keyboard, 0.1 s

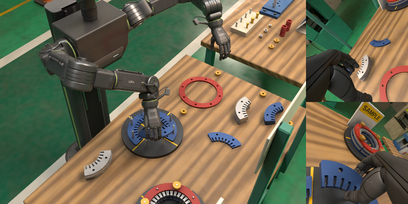R 4 1064 845, 1 100 0, 19 0 -98, 39, tips 13 13 104, 17 65 105, 3 65 105, -10 63 103, -23 60 92. L 272 935 1184, 0 100 0, -47 1 88, 58, tips 12 -4 105, 18 -75 105, 3 -75 105, -11 -75 102, -23 -76 91. Base. Camera 1172, -1 72 69, 100 1 0

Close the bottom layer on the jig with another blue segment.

R> x15 L> s1 B 0 3 -0.5
